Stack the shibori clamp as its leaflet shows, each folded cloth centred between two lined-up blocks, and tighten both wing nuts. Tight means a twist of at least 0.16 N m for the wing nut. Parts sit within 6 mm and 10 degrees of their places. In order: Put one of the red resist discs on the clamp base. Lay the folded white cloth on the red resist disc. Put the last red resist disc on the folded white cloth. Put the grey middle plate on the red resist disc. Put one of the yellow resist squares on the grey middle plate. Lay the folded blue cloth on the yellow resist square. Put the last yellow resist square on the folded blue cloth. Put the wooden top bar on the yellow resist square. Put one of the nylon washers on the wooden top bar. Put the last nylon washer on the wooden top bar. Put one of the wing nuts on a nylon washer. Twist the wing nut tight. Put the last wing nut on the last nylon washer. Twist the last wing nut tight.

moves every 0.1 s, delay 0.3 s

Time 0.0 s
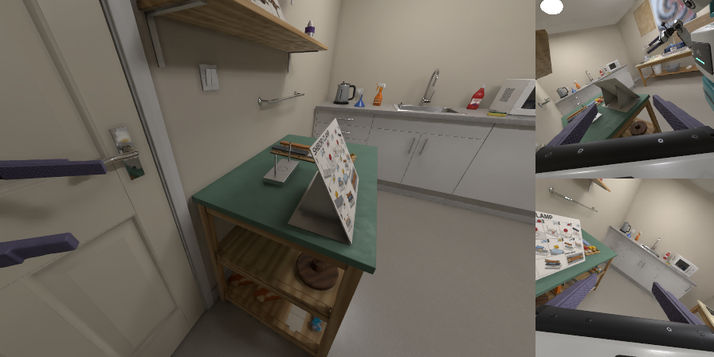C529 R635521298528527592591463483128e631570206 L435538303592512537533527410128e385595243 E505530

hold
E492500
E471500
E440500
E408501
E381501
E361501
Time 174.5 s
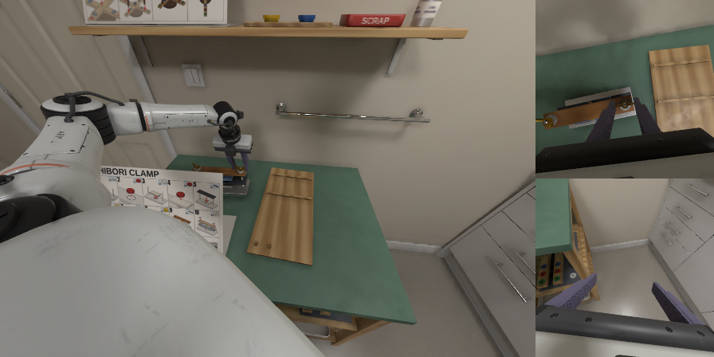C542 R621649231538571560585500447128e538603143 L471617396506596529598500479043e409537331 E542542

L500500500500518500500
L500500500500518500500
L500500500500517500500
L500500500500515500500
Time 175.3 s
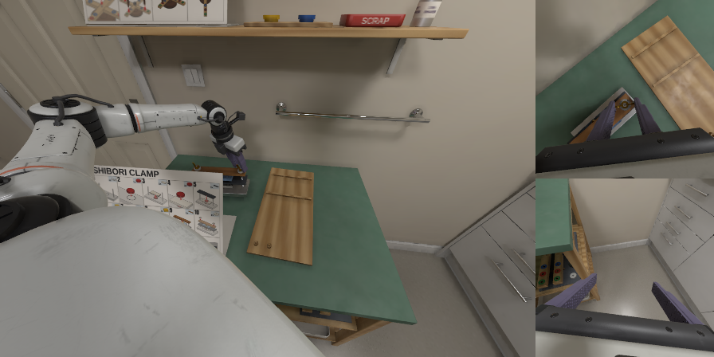C542 R621649231538571560585500447128e538603143 L471617396519596522576500435043e407538329 E542542

hold
hold
L500500500500501500515
hold
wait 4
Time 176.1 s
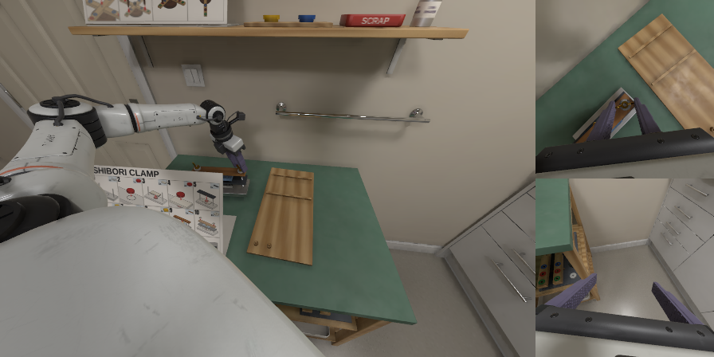C542 R621649231538571560585500447128e538603143 L471617396520596522575500433046e407538329 E542542

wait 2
L501492499
L503482497
L508472492
L513467486
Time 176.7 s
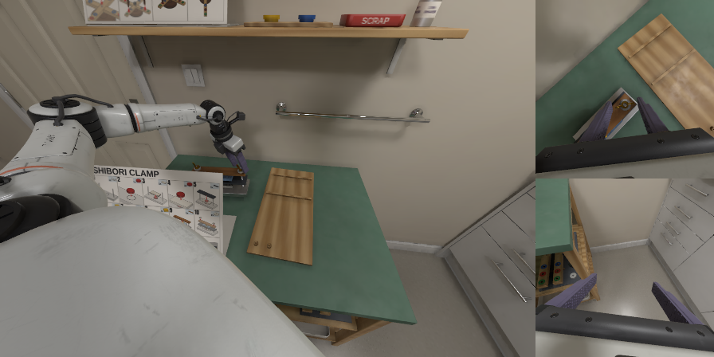C542 R621649231538571560585500447128e538603143 L471617396520596522574500433057e406538329 E542542

L517466482
L518467480
L518471480
L516475482
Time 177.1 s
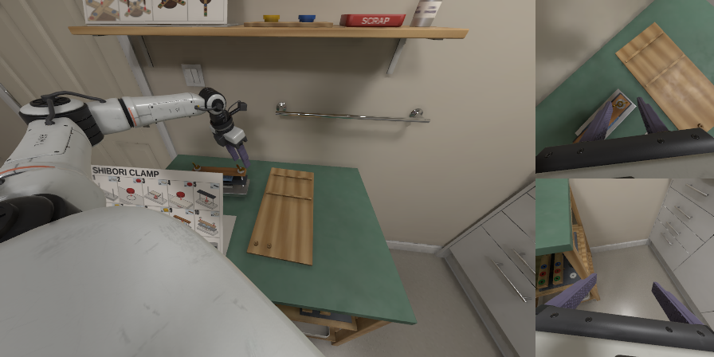C542 R621649231538571560585500447128e538603143 L476604392520596522574500433057e405536328 E542542

Re500501500 L513482487e504493502
L509488491
L504494496
hold
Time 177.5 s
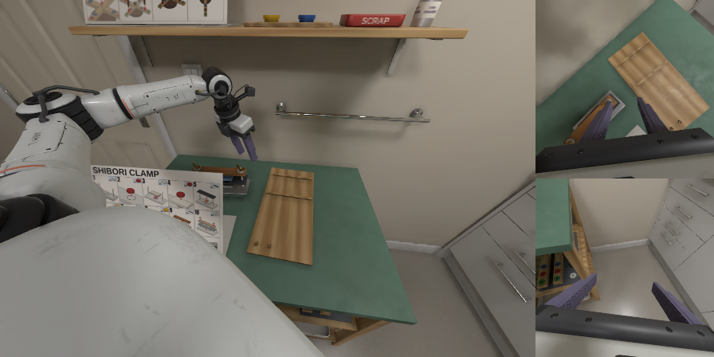C542 R621649231538571560585500447128e538603143 L483592384520595522574500433057e407534329 E542542

hold
L500500500
hold
hold
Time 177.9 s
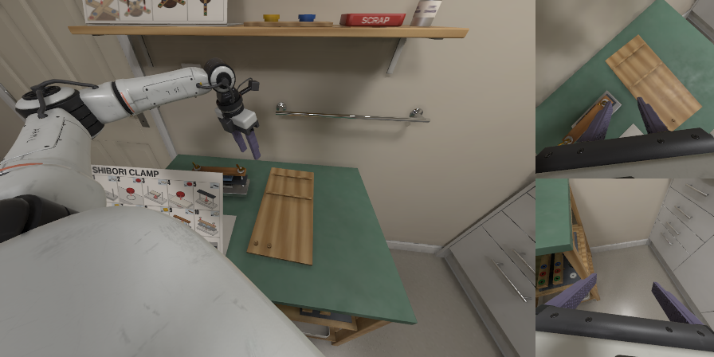C542 R621649231538571560585500447128e538603143 L484589382520596522574500433057e407533329 E542542

hold
hold
hold
hold
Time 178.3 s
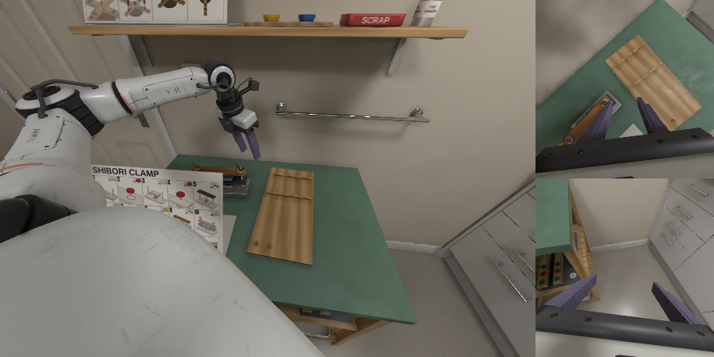C542 R621649231538571560585500447128e538603143 L484589382520596522574500433057e407533329 E542542

hold
hold
hold
hold
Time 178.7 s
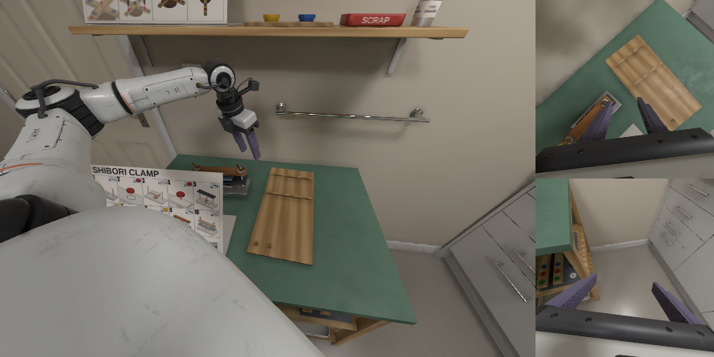C542 R621649231538571560585500447128e538603143 L484589382520596522574500433057e407533329 E542542

done
